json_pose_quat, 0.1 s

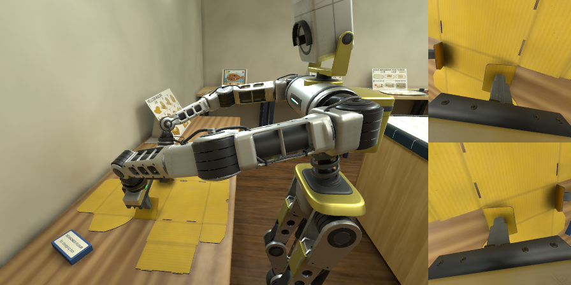R 577 -65 46, 1 35 -94, 2 94 35, 0. L 580 130 45, 0 -34 -94, 1 94 -34, 0. Base. Camera 302 670 517, 9 -91 -40, -100 -9 -1
{"right": {"position": [0.577, -0.065, 0.046], "rotation": [0.002, 0.011, 0.984, 0.176], "gripper": 0.000}, "left": {"position": [0.580, 0.130, 0.045], "rotation": [0.001, -0.007, -0.985, 0.173], "gripper": 0.000}, "base": [0.000, 0.000, 0.000]}

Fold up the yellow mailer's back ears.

{"right": {"position": [0.577, -0.055, 0.029], "rotation": [0.001, 0.010, 0.981, 0.192]}, "left": {"position": [0.580, 0.121, 0.029], "rotation": [0.003, -0.007, -0.982, 0.188]}}
